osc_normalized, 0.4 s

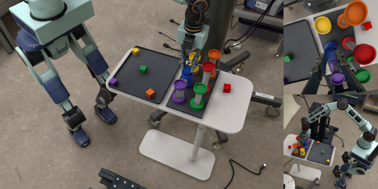R 562 248 826, 0 0 -100, 95 32 0, 26. Base. Camera 933 -329 1519, -46 40 -79, 71 70 -6

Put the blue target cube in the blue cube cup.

[0.001, 0.000, -0.068, 0.000, 0.000, 0.000, 1.00, 0.000, 0.000, 0.000]
